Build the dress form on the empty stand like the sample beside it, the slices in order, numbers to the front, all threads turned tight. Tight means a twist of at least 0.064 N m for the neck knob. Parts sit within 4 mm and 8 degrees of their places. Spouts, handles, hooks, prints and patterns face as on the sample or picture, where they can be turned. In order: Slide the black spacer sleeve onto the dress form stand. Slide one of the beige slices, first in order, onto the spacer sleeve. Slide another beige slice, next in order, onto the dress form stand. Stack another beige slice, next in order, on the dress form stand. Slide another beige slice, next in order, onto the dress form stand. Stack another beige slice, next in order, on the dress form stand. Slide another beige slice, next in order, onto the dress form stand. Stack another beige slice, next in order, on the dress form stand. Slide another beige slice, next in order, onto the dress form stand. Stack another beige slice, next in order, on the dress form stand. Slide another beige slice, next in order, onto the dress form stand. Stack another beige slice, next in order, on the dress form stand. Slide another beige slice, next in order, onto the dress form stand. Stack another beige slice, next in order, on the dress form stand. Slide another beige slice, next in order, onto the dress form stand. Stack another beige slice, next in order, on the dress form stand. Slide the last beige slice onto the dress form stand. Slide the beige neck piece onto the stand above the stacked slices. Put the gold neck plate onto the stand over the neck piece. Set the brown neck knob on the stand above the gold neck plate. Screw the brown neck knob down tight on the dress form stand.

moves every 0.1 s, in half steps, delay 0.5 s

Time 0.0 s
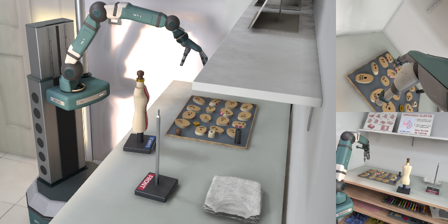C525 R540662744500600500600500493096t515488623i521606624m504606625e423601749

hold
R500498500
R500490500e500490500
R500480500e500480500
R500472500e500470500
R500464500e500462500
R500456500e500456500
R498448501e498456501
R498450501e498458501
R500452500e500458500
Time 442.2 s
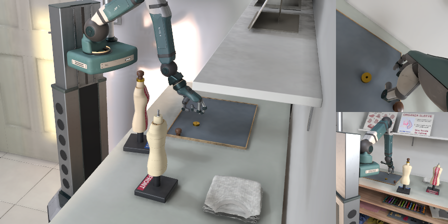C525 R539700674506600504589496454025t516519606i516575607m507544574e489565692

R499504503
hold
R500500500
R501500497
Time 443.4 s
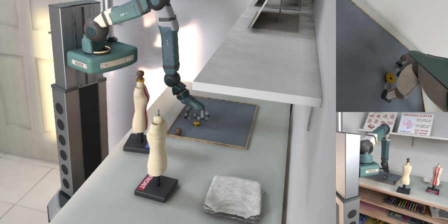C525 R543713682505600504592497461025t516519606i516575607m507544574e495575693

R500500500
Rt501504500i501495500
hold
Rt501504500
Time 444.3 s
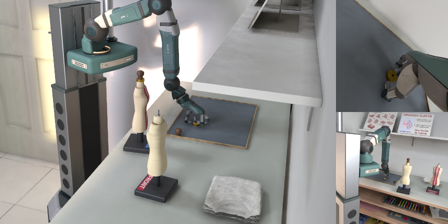C525 R543717681506600504592496460020t517522606i517571607m507544574e497579692

Rt500501499i500498499m500500499
Rt500504499i501496498m500500497
R500498500
R500492500t501505499i501495498m500500497
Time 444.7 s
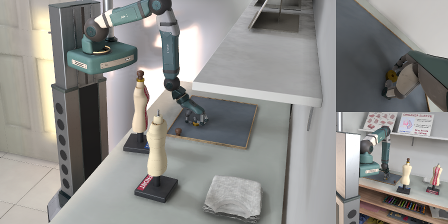C525 R543717681506600504592496460016t517524607i517566608m507544574e497579692

R500486500m500500497
R500480500t500504498m500500497
R500478500m500500497
R500478500
R500484500m500500497
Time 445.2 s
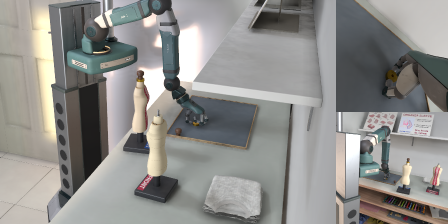C525 R543717681506600504592496460015t517525607i518566608m507544571e497579692

R500492500
Rm500500497
hold
hold
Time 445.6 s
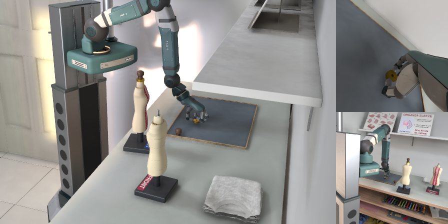C525 R543712681506600504592496460014t518526607i518566608m507544567e495576693

R499484498m500501499
R498466494
R494448485501504502500
R490434472501508502500
R483428453500512500500
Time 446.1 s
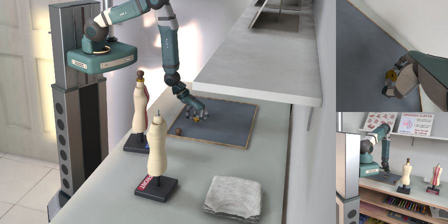C525 R543711681506600504592496460014t518526607i518566608m507544564e494574693

R476428434500516500500
R470436419500520500500
R468444409500520500500
R467450406500522500500
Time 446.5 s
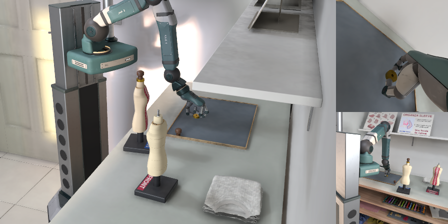C525 R542703679505600504591497459015t518526607i518566608m507545563e489565693

R466452404500522500500
R464452404498522501500
R464450404498520501500
R466450404498520501500
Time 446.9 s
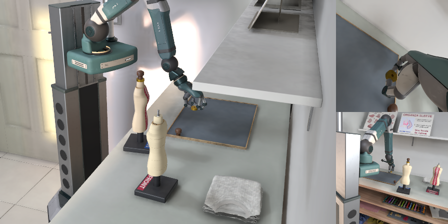C525 R538690667506600503586496449015t518526607i518566608m507545563e480556690

R467448406500520500500
R467448406500520500500
R467446406498518501500
R468446407498518501500
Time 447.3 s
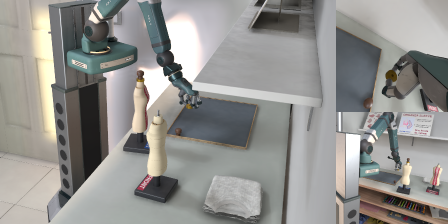C525 R530678645507600502576496435015t518526607i518566608m507545563e467549684

R468446407498518501500
R465448406498516501500
R465448406498516501500
R463448407499516498500t498503499
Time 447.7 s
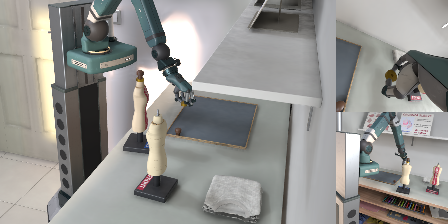C525 R524668627507600501566496425015t518526607i518566608m507545563e461546682

R463450407499516498500
R463452407500514500500
R463454405498514501500
R460456404498514501500
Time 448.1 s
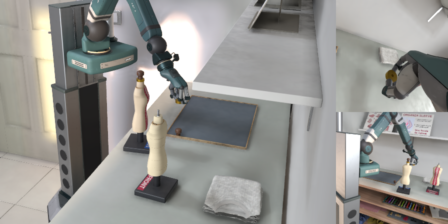C525 R518657608507600500557496418015t518526607i518566608m507545563e455545679

R460460404500514500500
R460468404500514500500
R463476405497512499500
R466484414497510499500
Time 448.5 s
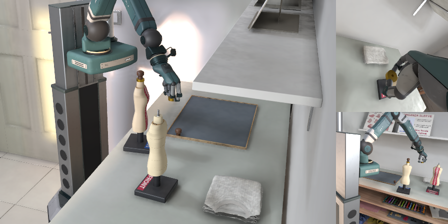C525 R511646588508600499547496412015t517526607i517566608m507545563e451546675

R471492428498508501500
R479500448500506500500
R486502467
R492502484497502499500
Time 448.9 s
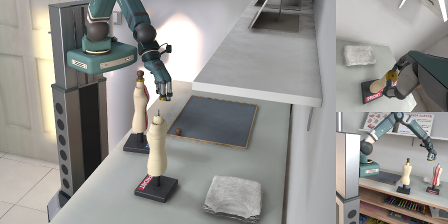C525 R503638568507600499537496407015t517526607i517566608m507545563e449551667

hold
hold
R500498500
R502498499
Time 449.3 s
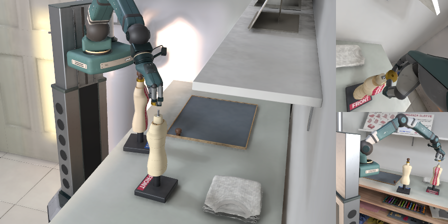C525 R497636552507600498531496405015t517526607i517566608m507545563e448560657

R510500503
R517502506502498499500
R517506506
R512512504
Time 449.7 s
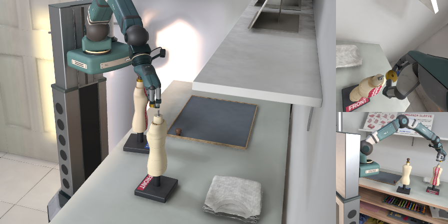C525 R496636550508600497530495405015t517526607i517566608m507545563e448560657

R507516502
R503518501
R501516502
R501512502
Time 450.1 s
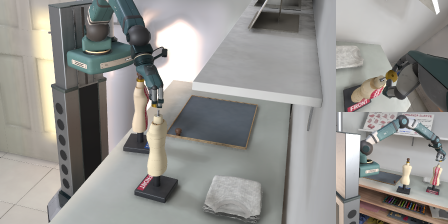C525 R499636551508600498531495405015t517526607i517566608m507545563e449560657

hold
R500502500
hold
hold
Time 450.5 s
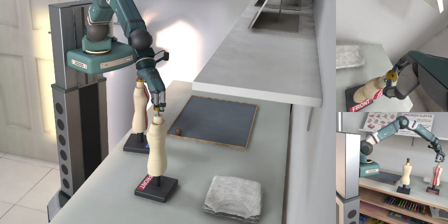C525 R500640551508600498531495405015t517526607i517566608m507545563e450561656

R500504500
R500510500
R500514500
R500514500
R500512500
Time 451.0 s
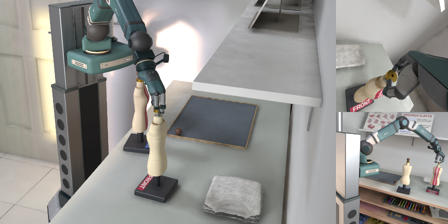C525 R500641552508600498531495405015t517526607i517566608m507545563e450562656

R500510500t501502498i501495498
Rt500501500i500498500
Rt500499500i500501500
Rt499496501i500503500
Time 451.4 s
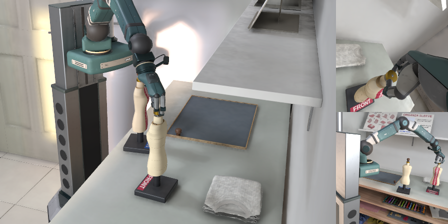C525 R500644551508600498531495405015t517526607i517566608m507545563e450563655

Rt499494500i500505500
Rt499493500i499507499m500499505
Rt500497499i499505499m500498507
Rm500498508
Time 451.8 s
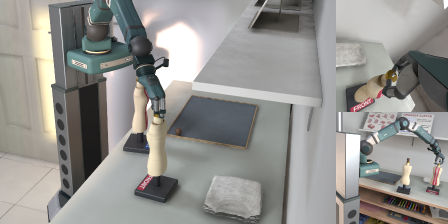C525 R500645551508600498531495405015t517526607i517567608m507545563e451563655

Rm500500506
Rt500501500
Rm500501502
hold
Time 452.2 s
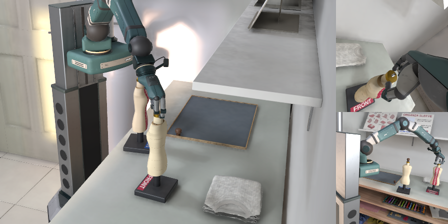C525 R500645551508600498531495405025t516519607i517574608m507544567e450563655

Rm500500501
R500498500
R500486500
R500472500
R500458500
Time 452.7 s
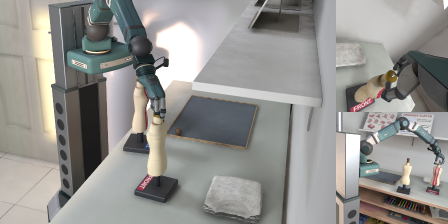C525 R500645551508600498531495405024t516520607i516574607m507544574e450563655

R501454502
R501460504502500499500
R502476510
R505496524500498500500
R510512539500496500500
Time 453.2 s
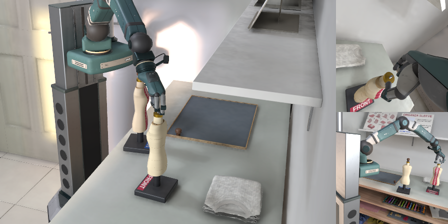C525 R500640551508600498531495405024t516520607i516574607m507544574e450561656

R514524555500494500500
R514536567500494500500
R512546579500492500500
R508550580500492500500
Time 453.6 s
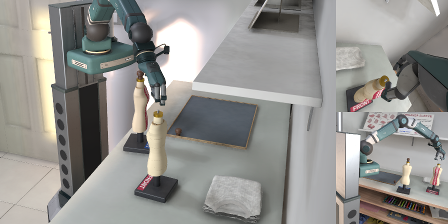C525 R500634553508600498531496405024t516520607i516574607m507544574e449559658

R507544570500494500500
R505536558502494499500
R503528542503496501500
R502518527
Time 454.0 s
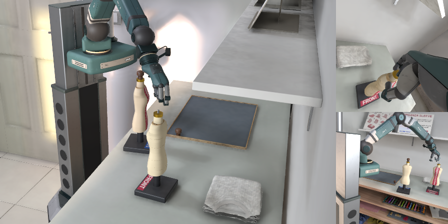C525 R503640566508600498535495407024t516520607i516574607m507544574e450554664

R503508514
R501502504
R500500500500500500500
hold
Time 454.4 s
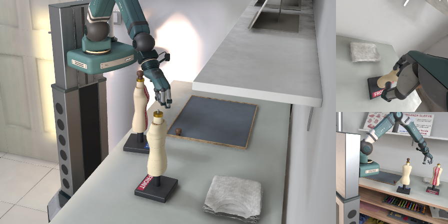C525 R504650580508600499540495408024t516520607i516574607m507544574e450549670

B499500500
B493500498
B481500494
B467500489
B454501486
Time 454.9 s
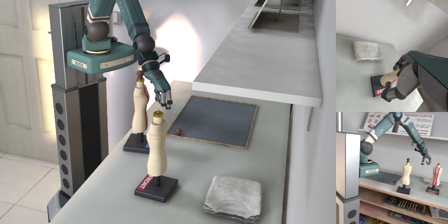C525 R504651582508600499540496409024t516520607i516574607m507544574e450548670

B445501483
B440501482
B438501482
B439501481
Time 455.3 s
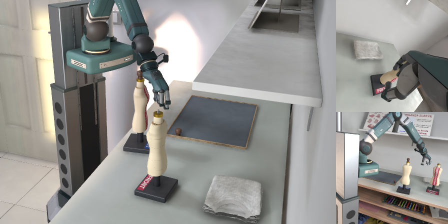C525 R499651584508600499539496408024t516520607i516574607m507544574e443549675

B443501483
B451501485
B462500489
B475500493
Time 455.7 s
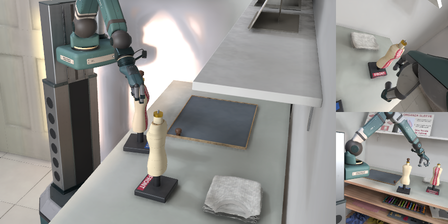C525 R474651597508600498534496406024t516520607i516574607m507544574e422548690

hold
B500500492
B505500480
B508500465
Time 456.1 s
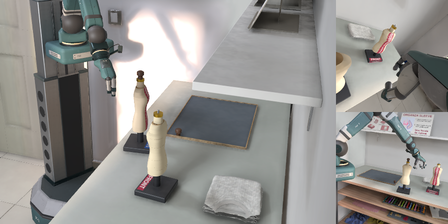C525 R450650610508600498530495405024t516520607i516574607m507544574e405548704

R496498500 B510500452
B512499441
R499502498 B514499432
B516499428
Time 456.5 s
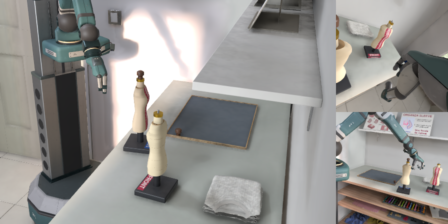C525 R445651611508600498528496404024t516520607i516574607m507544574e402548705

B516499427
B516499428
B514499433
B512499442
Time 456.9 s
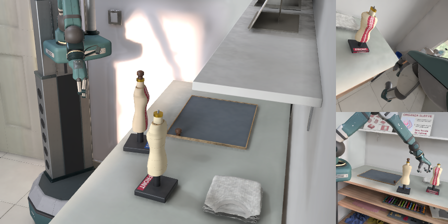C525 R426651600508600497515496401024t516520607i516574607m507544574e397548699

B510500454
B508500467
B504500481
R501498502 B504500496
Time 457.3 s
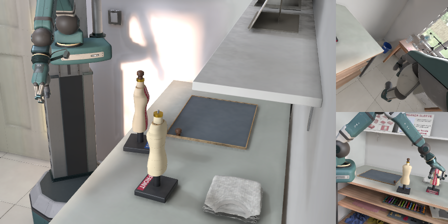C525 R393651587507600495494496400024t516520607i516574607m507544574e385549690

R503498503 B511500511
B524501526
B537501539
R502504493 B549502548
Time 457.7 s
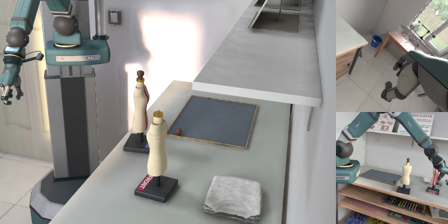C525 R369651582506600494479496402024t516520607i516574607m507544574e377549686

R501502497 B557503556
B561503562
R502500499 B563504562
B562504562
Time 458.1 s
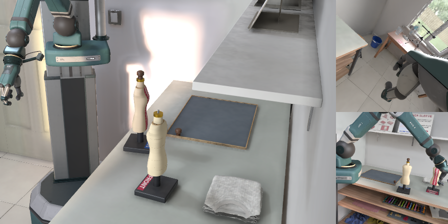C525 R375650578507600494482495402024t516520607i516574607m507544574e380548681

B558503557
B550502548
B540502540
B528501529
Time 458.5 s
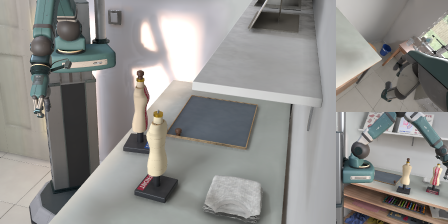C525 R410651556507600496498496400024t516520607i516574607m507544574e398549659

B514501514
R494498502
hold
hold
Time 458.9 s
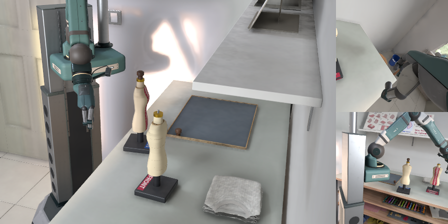C525 R454651539508600497517496401024t516520607i516574607m507544574e425548637

hold
hold
hold
hold
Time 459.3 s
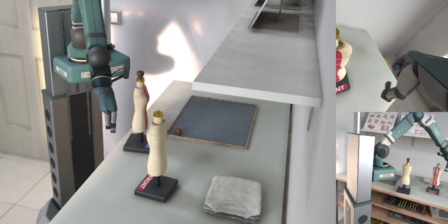C525 R463651537508600497520496402024t516520607i516574607m507544574e429548635

R500496500
R500484500e500484500
R500468500e500466500
R500454500e500456500
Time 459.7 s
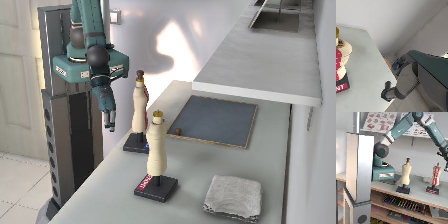C525 R463651537508600497520496402024t516520607i516574607m507544574e429548635

R500446500e500452504
R500448500e500454504
R500456500e500458500
R500460500e500460500
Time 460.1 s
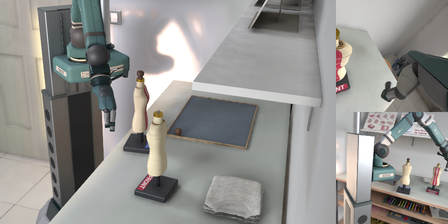C525 R463649538508600497520496402024t516520607i516574607m507544574e429547635

R500460500e500460500
R500462500e500460500
R500464500e501460497
R500472500e502464493
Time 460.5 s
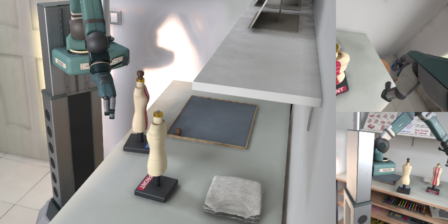C525 R463637538508600497520496402024t516520607i516574607m507544574e429535636

R500486500
hold
hold
hold
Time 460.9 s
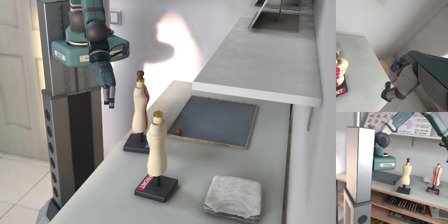C525 R463630538508600497520496402024t516520607i516574607m507544574e429529636

hold
hold
Rt500499503i500502505m499500503
Rt502492512i501512514m499503520
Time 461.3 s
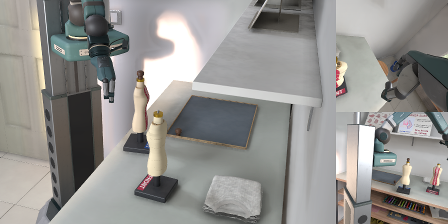C525 R463626538508600497520496402024t516520607i516574607m507544574e429524635

Rt501481517i501523517m498523542
Rt500473513i506523511m500547544
Rt500477505i506517503m501558529
Rt498488499i506508499m502536509
Rt498495498m501521500
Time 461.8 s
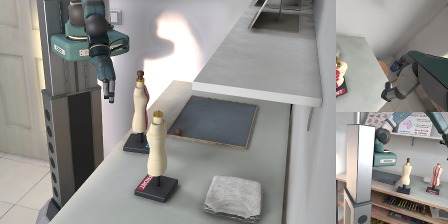C525 R463626538508600497520496402026t516519609i516576611m506543576e429524635

Rm500508500
Rm500505500
Rt499503501i500497501m500497500
R503502509500498500500t500518502i500488501m500488500
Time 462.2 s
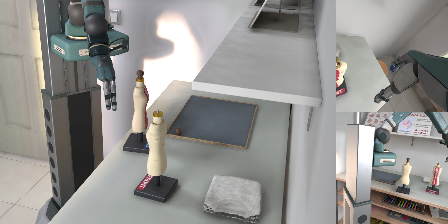C525 R463626538508600497520496402096t517490624i523605625m506598626e429524635

R510506522t500517501i500488500m500488500
R520512537500494500500t500512500i500490499m500488500
R528516553500492500500t500508499i500491499m500488500
R537522570500488500500t500513500i500487500m500488500
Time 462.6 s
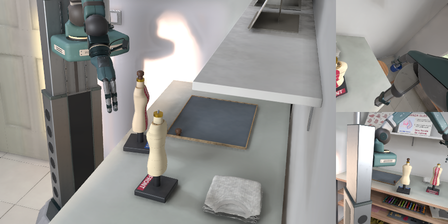C525 R463626538508600497520496402096t515489623i524605625m506606625e429524635

R543526582500486500500t500513500i500487500m500488500
R550528588500484500500t499500500i500493500
R552528589501482502500t500503500i500499500m500498500
R556530588501480502500i500496500m500495500
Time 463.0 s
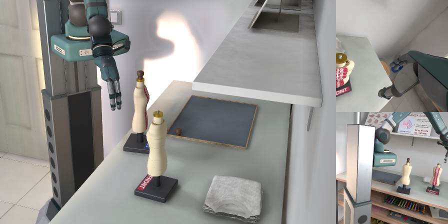C525 R467629545508600497524496403068t515507624i524589625m506589625e430522638

R558532587501480502500
R558532587503480501500t500499500i500499500m500499500
R559532585501478502500t500505499i500498500m500498499
R561534584501476502500t500501500i500500501m500499500
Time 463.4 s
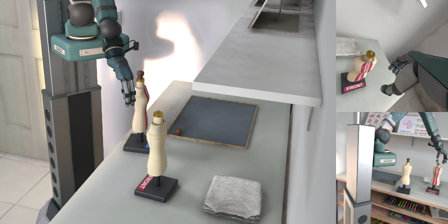C525 R475634561508600497534495406048t515515625i524578625m506578625e432520643

R563534583501476502500t500504500i500498500m500497500
R565536583501476502500t500500501i500499500m500500501
R565536583501476502500
R564538581501476502500t500499500
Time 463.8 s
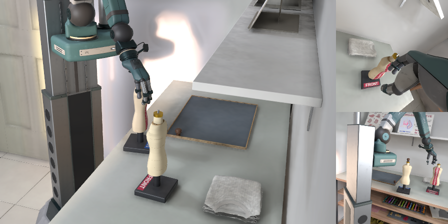C525 R487640579507600499548496412043t515517625i524575625m506575625e437519647

R562542581501476502500
R560544582500476500500
R555548584500476500500
R547552585501476502500
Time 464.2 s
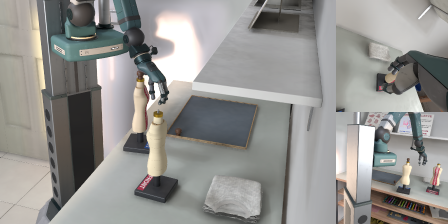C525 R500648596505600500563497422038t515520625i524574625m506574626e445520649

R541556583499476503500
R534562581498478501500
R526568582500480500500
R515572580500482500500
